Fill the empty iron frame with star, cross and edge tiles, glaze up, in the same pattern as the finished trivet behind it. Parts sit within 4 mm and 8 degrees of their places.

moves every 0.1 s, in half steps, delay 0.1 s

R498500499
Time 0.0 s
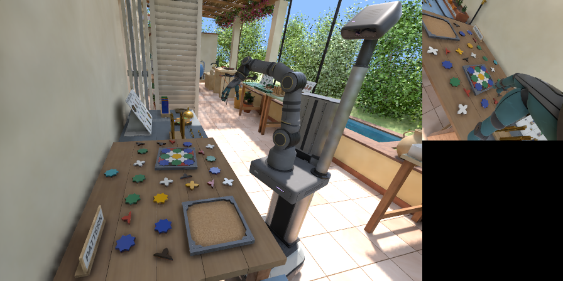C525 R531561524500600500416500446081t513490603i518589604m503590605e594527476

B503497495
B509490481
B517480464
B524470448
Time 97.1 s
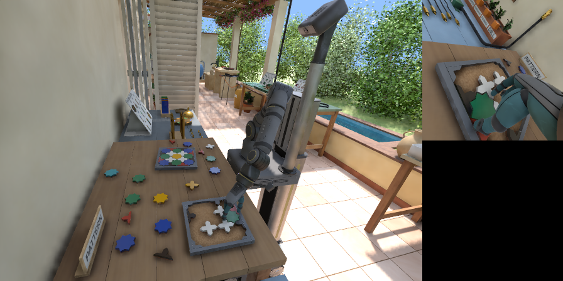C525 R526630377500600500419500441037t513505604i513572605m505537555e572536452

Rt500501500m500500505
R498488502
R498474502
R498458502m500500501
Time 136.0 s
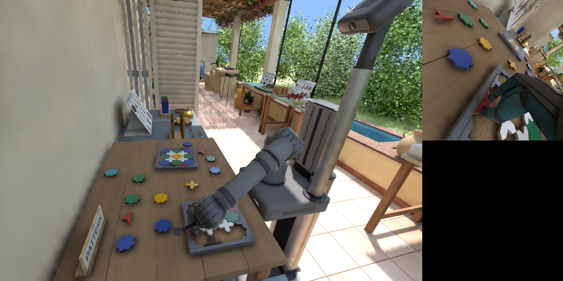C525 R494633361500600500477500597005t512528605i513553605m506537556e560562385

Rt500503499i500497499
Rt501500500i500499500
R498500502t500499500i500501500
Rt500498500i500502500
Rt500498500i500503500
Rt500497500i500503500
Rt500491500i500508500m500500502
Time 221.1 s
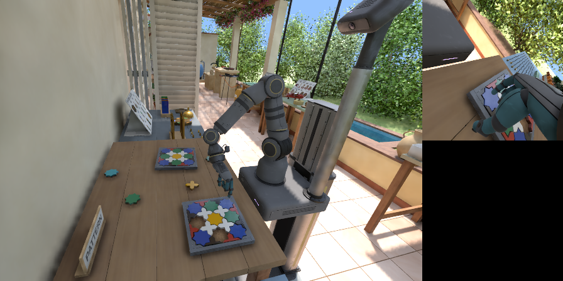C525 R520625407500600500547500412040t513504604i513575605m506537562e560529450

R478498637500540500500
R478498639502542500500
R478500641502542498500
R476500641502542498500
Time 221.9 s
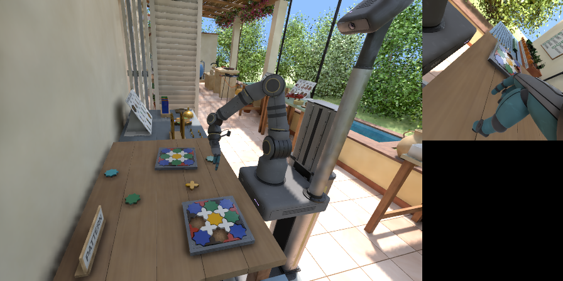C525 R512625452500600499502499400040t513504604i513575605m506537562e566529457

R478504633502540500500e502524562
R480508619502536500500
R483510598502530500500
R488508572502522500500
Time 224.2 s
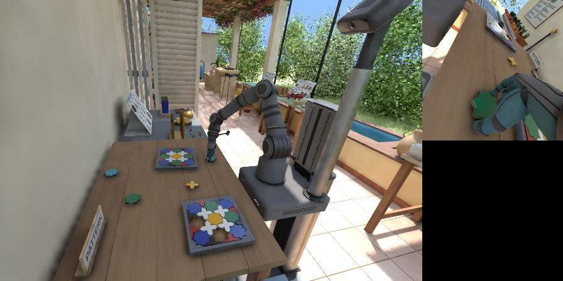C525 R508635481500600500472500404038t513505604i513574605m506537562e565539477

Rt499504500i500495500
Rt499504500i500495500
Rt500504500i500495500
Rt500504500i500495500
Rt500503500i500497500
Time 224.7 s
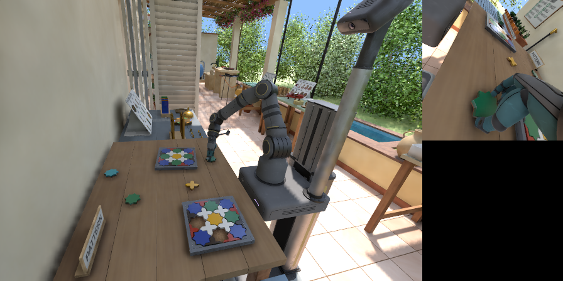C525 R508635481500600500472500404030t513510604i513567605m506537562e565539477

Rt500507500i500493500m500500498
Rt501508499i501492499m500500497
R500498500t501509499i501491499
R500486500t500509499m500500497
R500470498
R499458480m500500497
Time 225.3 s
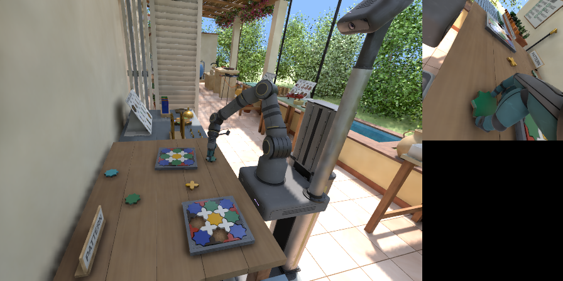C525 R508634481500600500472500404028t513511604i513566605m506537559e565538477

R499452458500498500500
R502460424
R505470400500496500500m500500498
R508482380
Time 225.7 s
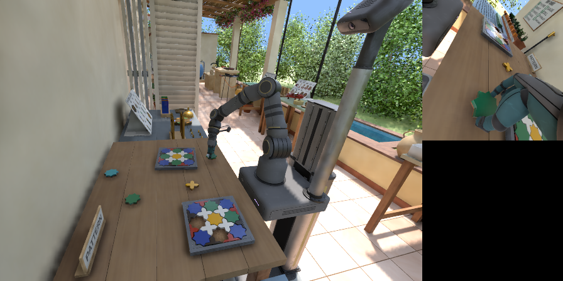C525 R508627475499600500473500404028t512511604i513566605m506537556e567534470

R508490368498496498500
R508496364498494498500m500500498
R506498360
R506500362498494500500
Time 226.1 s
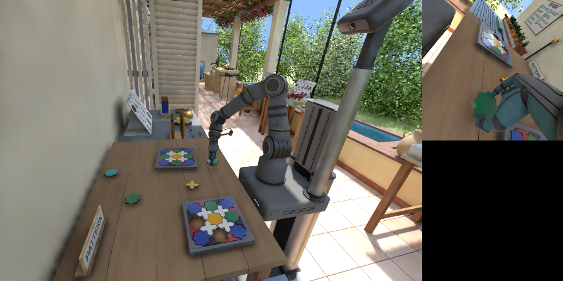C525 R509625455500600501475501403028t512511604i513566605m506537554e568529456

R508500360
R508500362498496500500
R508500362500496500500
R506498362500496500500e520502435
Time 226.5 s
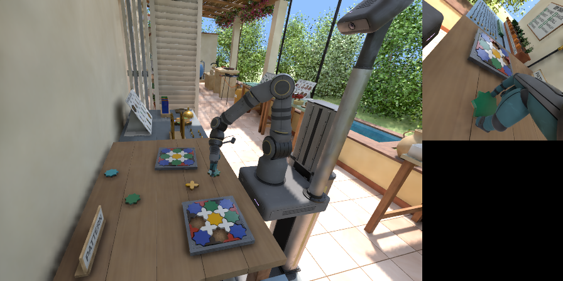C525 R511625432500600501478501403028t512511604i513566605m506537553e570527442

R506498360498494500500e520502447
R506498360e513502466
R506500360498494502500e502500492
R506500360
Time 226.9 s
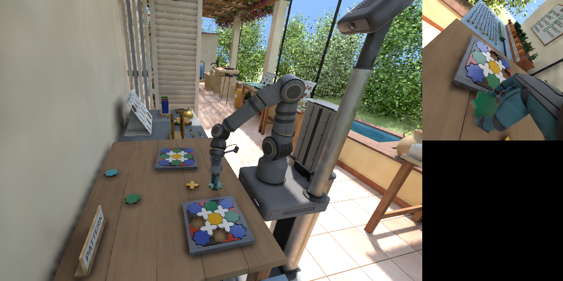C525 R512625409501600501480501402028t512511604i513566605m506537553e573527432

R506498360498494500500e446502578
R506496360e417510589
R504496360496496500500
R502504364496496502500
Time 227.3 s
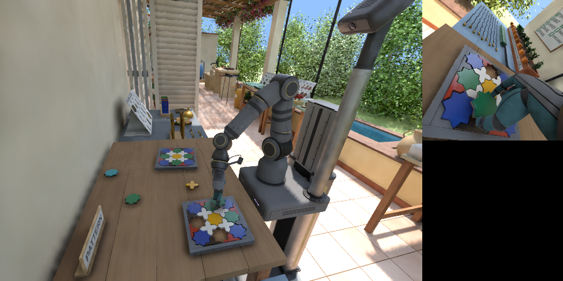C525 R514625386501600502483502401028t512511604i513566605m506537553e567527440

R502510372
R503516392498496502500
R503516416t501509500m500501500
R500510448
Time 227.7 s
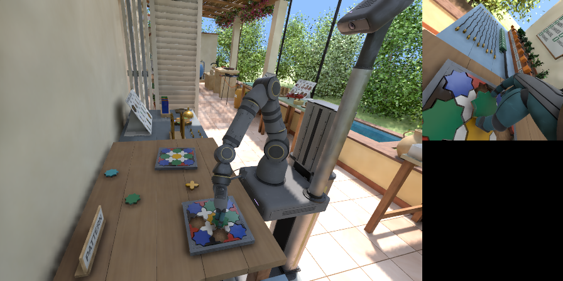C525 R515626365500600501485501401028t512511604i513566605m506537553e553531440

hold
R498500494
hold
hold
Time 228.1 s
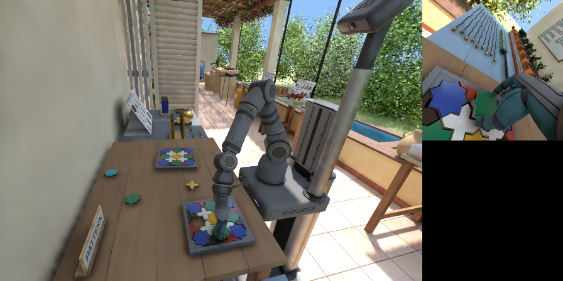C525 R515628359500600500486500401029t513511605i513566605m506538553e550533437

R498502500500502500500
R496504500
R496508500
R498510500500502500500
R500510500
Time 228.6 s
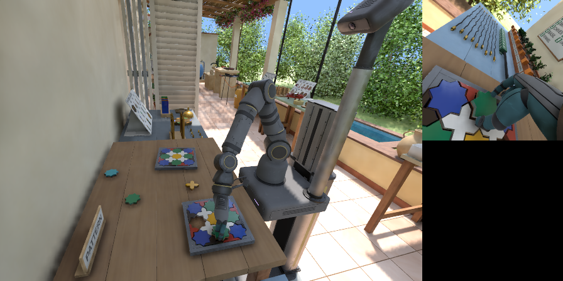C525 R515628359500600500485500401029t513511605i513566605m506538553e549533437

R500510502
hold
hold
hold
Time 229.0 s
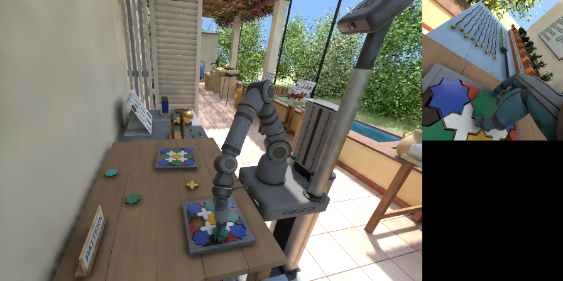C525 R515630359500600500485500401029t513511605i513566605m506538553e548534437

Rt501505500i500496500
Rt500499500i500499500
Ri500501500
Rt500498500i500502500
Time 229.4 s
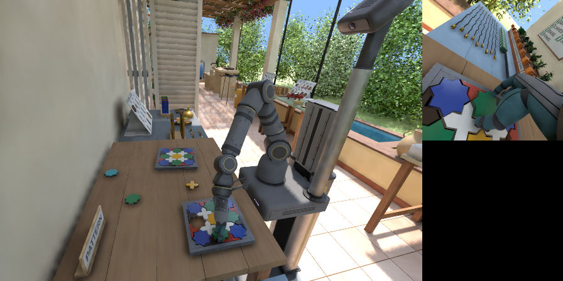C525 R515630359500600500485500401030t513509605i513567606m506538553e548534437

Rt500498500i500503500
Rt500497500i500503500
Rt500495500i500508500m500499503
Ri500509500m500500505
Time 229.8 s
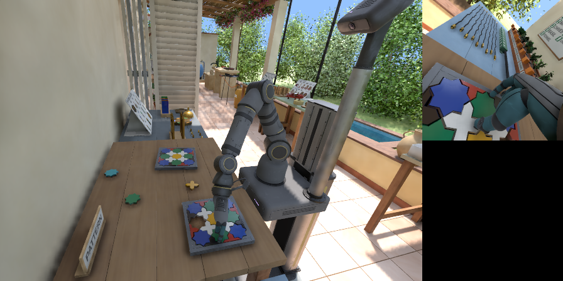C525 R515630359500600500485500401034t513507605i513569605m506538553e548534437

Rt500498500m500500505
Ri500501500m500500505
R500492500m500499504
R500478500i500498500m500499504
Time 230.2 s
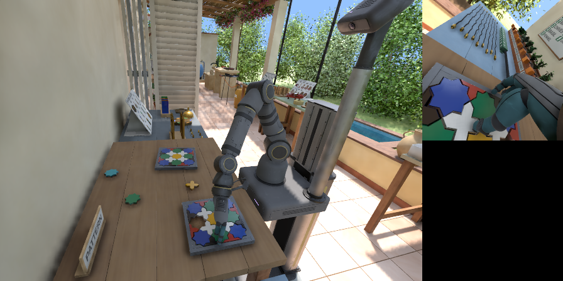C525 R515630359500600501485500401040t513504605i513576606m506537559e548534437

R490470504498504500500
R474470513498508500500
R449480524500516500500
R425488536500524500500
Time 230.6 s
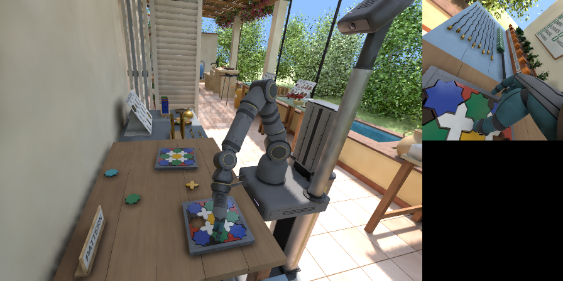C525 R513626359500600500482500402039t513504605i513575606m506536562e550532437

R405494543500530500500
R390496549500536500500
R384498552500538500500
R382498554500540500500
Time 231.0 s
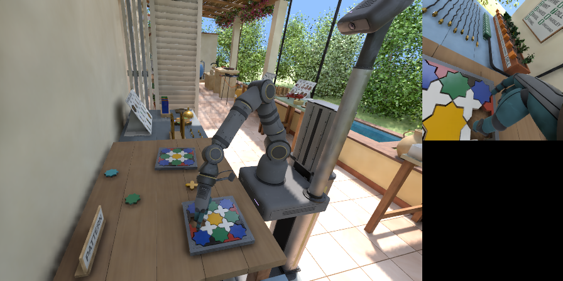C525 R497625366500600500466500406039t513504605i513575606m506537562e549533438

R382500556500540500500
R382498554500538500500
R382500554500538500500
R382500554500538502500
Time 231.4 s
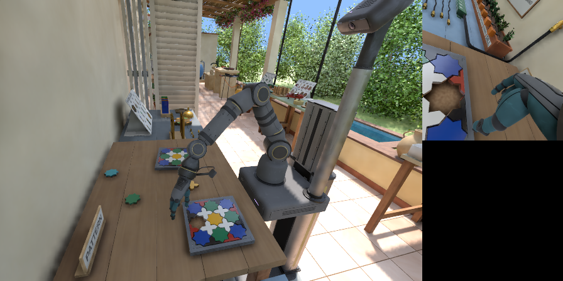C525 R478625375501600500446500416039t513504605i513575606m506537562e544536438

R380500554500540502500
R380498554502540502500
R380498554502540502500
R382498554500540502500
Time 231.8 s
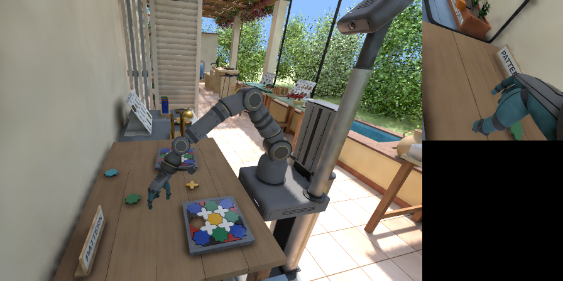C525 R458625384501600500428500430039t513504605i513575606m506537562e537540435

R384502552500538502500
R390504551500536502500
R403508545500532502500
R421508536500526502500
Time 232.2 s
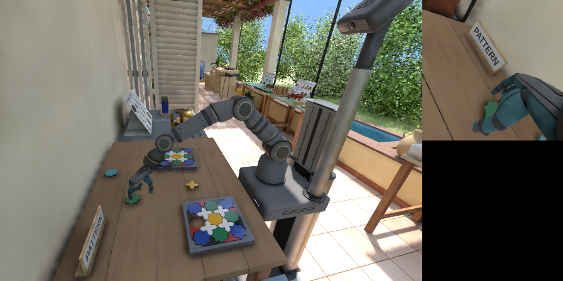C525 R439625392500600500415500447039t513504605i513575606m506537562e530548432

R445506526500518502500
hold
hold
R498500502500502500500
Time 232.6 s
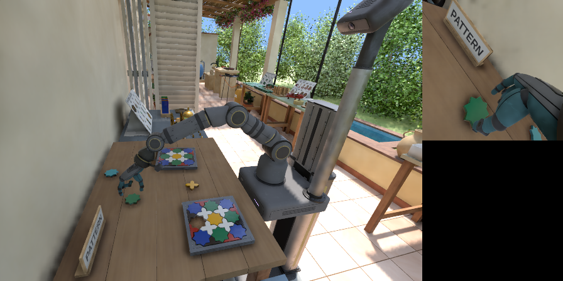C525 R431626396500600500410500456039t513504605i513575606m506537562e525554429

hold
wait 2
R500512502
R500526502
R500538502
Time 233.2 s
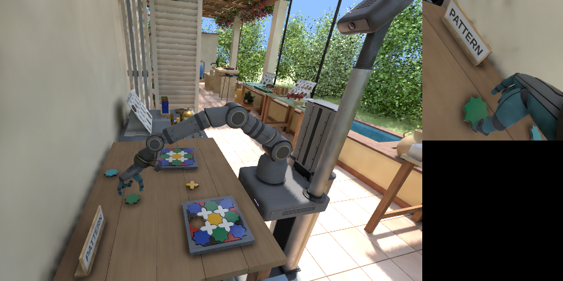C525 R431627396500600500410500457039t513504605i513575606m506537562e525555429

R500540500
R500534500
R500526500
R500514502
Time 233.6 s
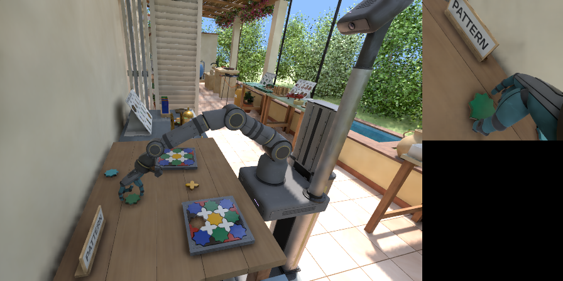C525 R430633396500600500410500457039t513504605i513575606m506537562e523557429

hold
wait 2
Ri500498500
Rt500502500i500496500
Ri500496500
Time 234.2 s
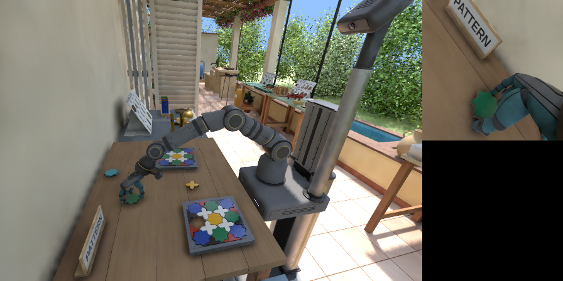C525 R430635396500600500410500457039t513504605i513574606m506537562e523558429

Rt500502500i500496500
Rt500502500i500496500
Rt500502500i500495500
Rt500502500i500496500
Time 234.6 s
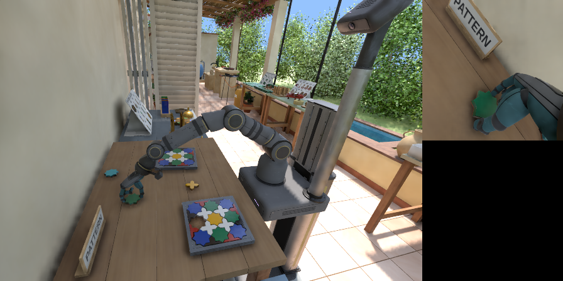C525 R430635396500600500410500457034t513506605i513569606m506537562e523558429

Rt500503500i500495500
Ri500495500
Rt500499500i500499500
Rt500504499i500496499m500500499
Rt500508500i500492499m500500497
R500498500
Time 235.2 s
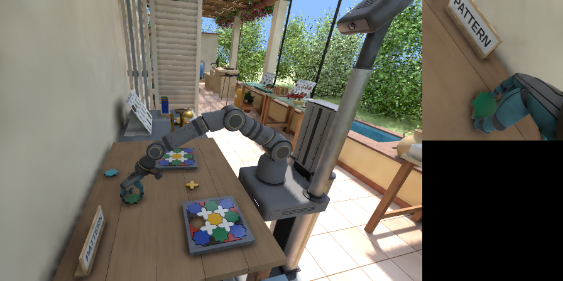C525 R430635396500600500410500457031t513507605i513565606m506537562e523558429

R500484500t501509500i501491499m500500497
R502470500m500500497
R516456495500498500500t500509499
R536450487m500500497
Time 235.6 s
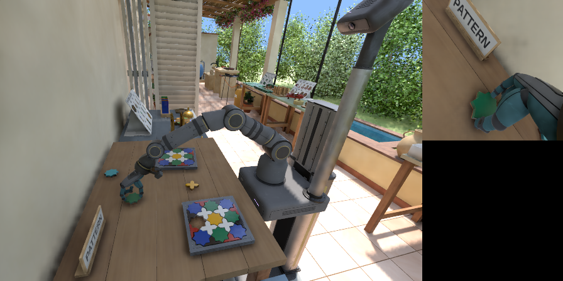C525 R430633396500600500410500457029t513508605i513564605m506537559e523557429

R565456474500494500500
R587468467500492500500
R603480459500490500500m500500498
R613490456500490500500
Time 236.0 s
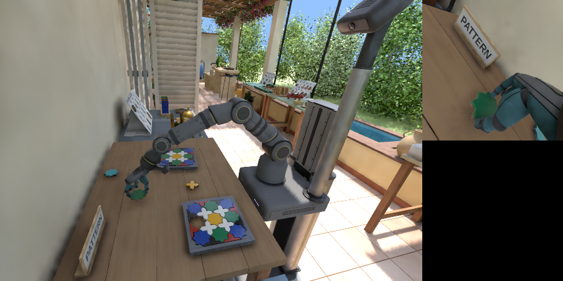C525 R439626393500600500411500454029t512509605i513564605m506537556e530548429

R618494454500490498500
R620498452500490498500m500501498
R620498452500490498500
R620500452500490498500
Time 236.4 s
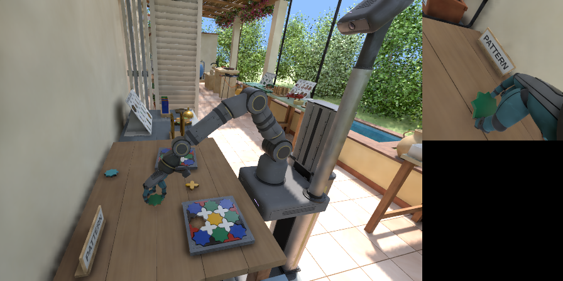C525 R458625385499600500414499449029t512509605i513564605m506537554e541539428

R620500454500490498500
R620500454500490498500
R615504456500490500500
R605510457500490500500
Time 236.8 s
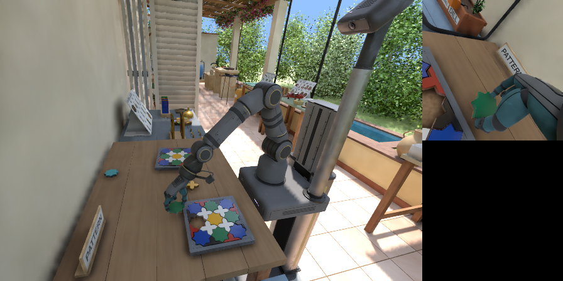C525 R478625377500600500417500445030t512509605i513564605m506538553e553533427

R587514465500492500500
R567514474500494498500
R540510485
R520504493500498498500
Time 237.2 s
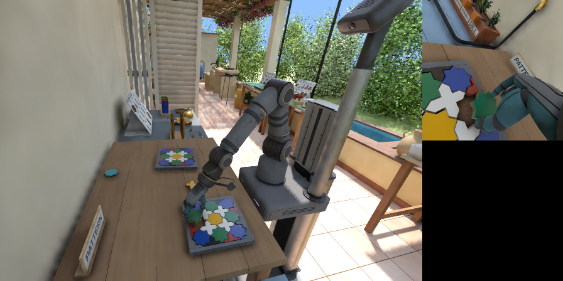C525 R494627371499600500420499441030t512509605i513564605m506538553e561530425

hold
hold
hold
R496502500
R496504500500502500500
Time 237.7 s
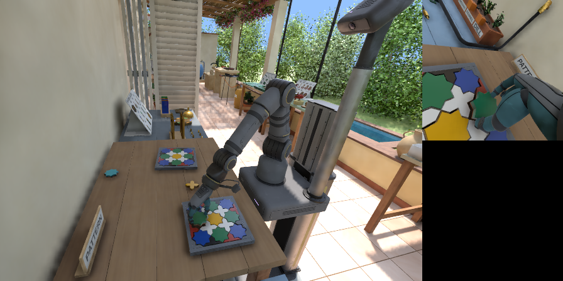C525 R496628370500600500420500440030t512509605i513564605m506538553e562530425

R496508500
R498510500
R498510500
R498510502
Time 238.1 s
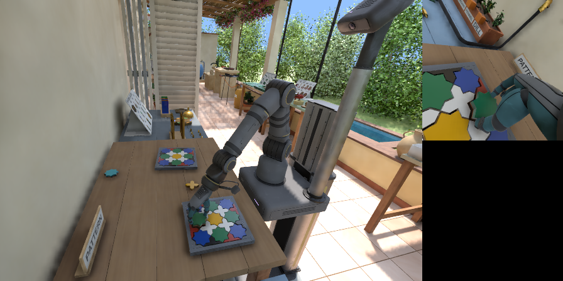C525 R496629370500600500420500441030t512509605i513564605m506538553e562530424

hold
hold
hold
Rt501507500i500494499
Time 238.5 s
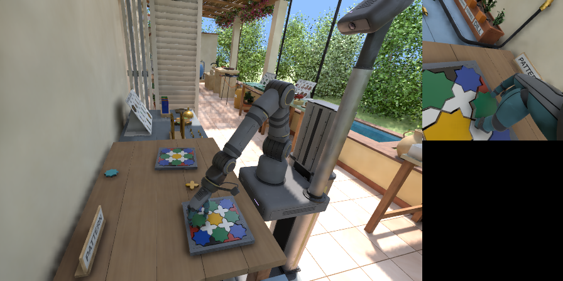C525 R496630370500600500420500441030t512509605i513564605m506538553e561531423

R500500500t500502500i500498500
Rt500499500i500501500
Rt500499500i500501500
Rt500498500i500502500
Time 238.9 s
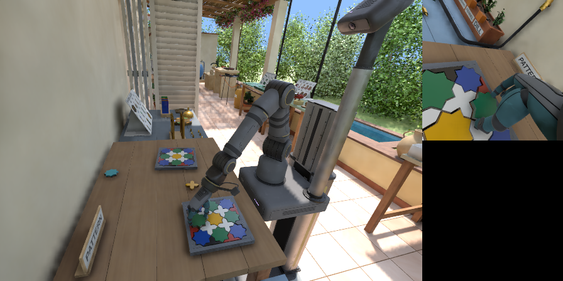C525 R496630370500600500420500441031t512507605i513565606m506538553e561531423

Rt500498500i500503500
Rt500494500i500508500m500500501
Rt500496500i500511500m500499505
Rt500499500i500510500m500498506
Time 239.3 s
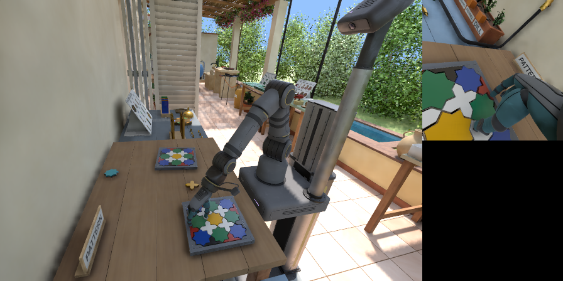C525 R496630370500600500420500441038t512504605i513570606m506538553e561531423

Ri500504500m500499506
R498496502i500499500m500500505
R498484502
R500472504
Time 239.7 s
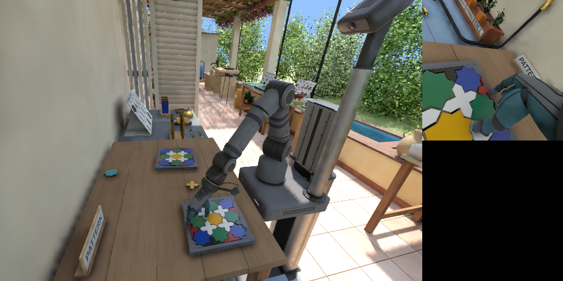C525 R496630370500600500420500441040t512504605i513576606m506536560e561531423

R503470516m500500501
R509474532
R514466550
R518452561
